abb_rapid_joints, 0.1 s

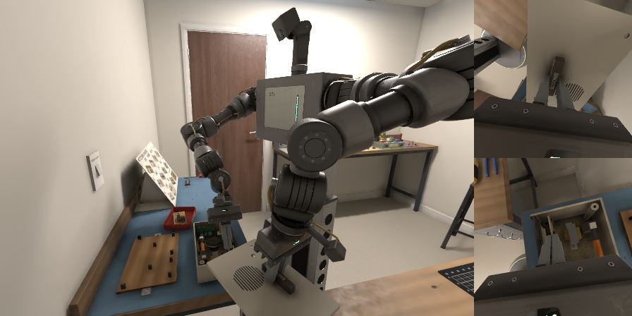R joints 67 3 -103 86 -35 -24 -94, 473 133 67, 19 55 -81, 95 -32 0, 1. L joints 100 54 -122 100 -57 10 49, 501 377 172, 1 -20 -98, 100 6 0, 15. Torso joints 887. Base. Camera 762 637 518, -52 -81 -27, -84 54 0
T_ROB_R: MoveAbsJ [67.0,3.5,-103.3,86.3,-35.1,-24.1,-94.3], vmax, fine, tool0;
T_ROB_R: g_MoveTo 0.8;
T_ROB_L: MoveAbsJ [100.3,53.8,-122.1,100.0,-56.6,9.7,49.2], vmax, fine, tool0;
T_ROB_L: g_MoveTo 15.2;
Set_torso [886.7];
Set_base [0.0,0.0,0.0];

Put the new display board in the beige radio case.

T_ROB_R: MoveAbsJ [66.5,3.4,-103.7,85.5,-34.6,-24.0,-95.1], vmax, fine, tool0;
T_ROB_R: g_MoveTo 0.0;
T_ROB_L: MoveAbsJ [100.3,53.8,-122.1,100.0,-56.7,9.6,49.3], vmax, fine, tool0;
T_ROB_L: g_MoveTo 0.0;
